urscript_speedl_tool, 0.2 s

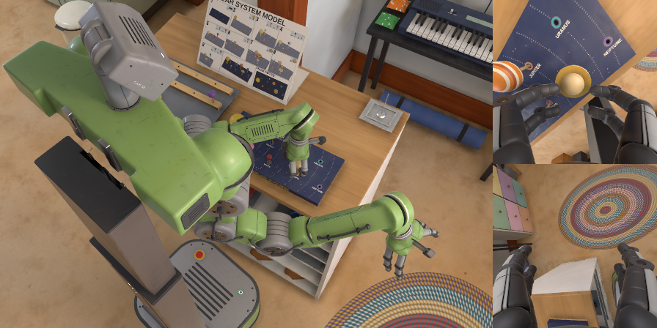R 399 1185 440, 42 91 -3, -68 29 -67, 126, tips 18 -74 147, 18 74 147, -18 74 147, -18 -74 147. L 112 1314 790, -5 100 -1, 17 0 -99, 39, tips 18 27 131, 18 -27 130, -18 -27 131, -18 28 131. Base. Camera 2260, -3 85 52, 100 3 0

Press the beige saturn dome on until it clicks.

speedl(in_tool([0.000, 0.000, 0.000, 0.00, 0.00, 0.00]), a=5) # right
rq_move(0) # right
set_thumb([0.000, 0.000, 0.000]) # right
set_index([0.000, 0.000, 0.000]) # right
set_middle([0.000, 0.000, 0.000]) # right
set_ring([0.000, 0.000, 0.000]) # right
speedl(in_tool([0.001, -0.014, -0.003, 0.00, 0.00, 0.00]), a=5) # left
rq_move(217) # left
set_thumb([0.000, -0.042, 0.000]) # left
set_index([0.000, 0.046, 0.000]) # left
set_middle([0.000, 0.045, 0.000]) # left
set_ring([0.000, -0.047, 0.000]) # left
set_base([0.000, 0.000, 0.00])
